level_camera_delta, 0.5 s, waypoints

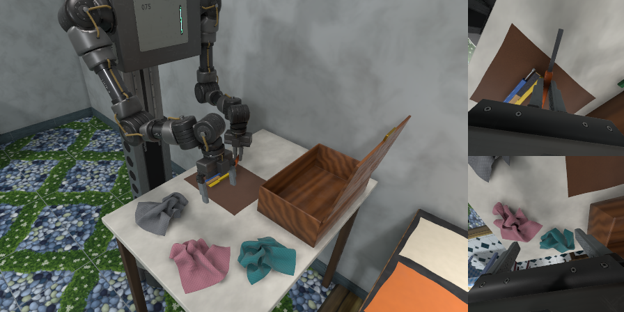R -21 628 716, 15 98 -15, 69 0 73, 110. L 46 752 1075, 3 100 -4, 96 -4 -27, 12. Base. Camera 822, 2 57 82, 100 -4 0

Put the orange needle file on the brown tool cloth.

R500500500500500500500 L434502460504538503488 B500500500
